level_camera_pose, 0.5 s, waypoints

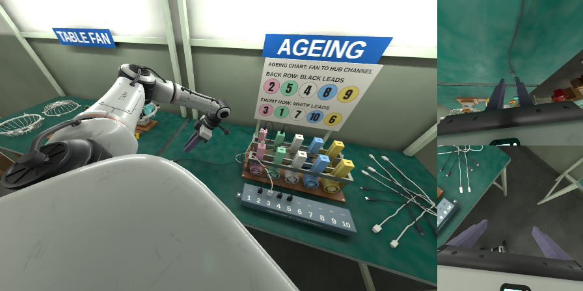R 465 281 -170, 25 97 6, 22 0 -98, 128. L -152 481 518, -64 77 -4, 6 0 -100, 28. Base. Head 52 42. Camera 563, 0 67 74, 100 0 0
R616570207525597506522500402128 L462620380436577496506500400028 B500500500 E500500

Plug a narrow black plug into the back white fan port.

L447633377437577487520500402028
